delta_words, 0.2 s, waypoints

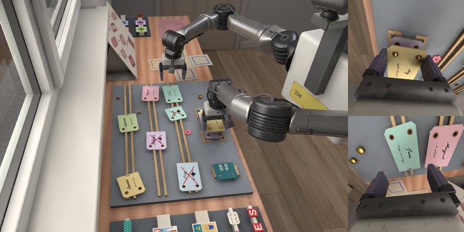R 17 780 1147, 0 100 0, -99 0 -13, 88. L 184 823 879, 0 100 0, -99 0 -13, 75. Base. Camera 894, 2 66 75, 100 -3 0

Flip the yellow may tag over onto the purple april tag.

R right 0 L down 2 tipaway 0 close 6 B500500500
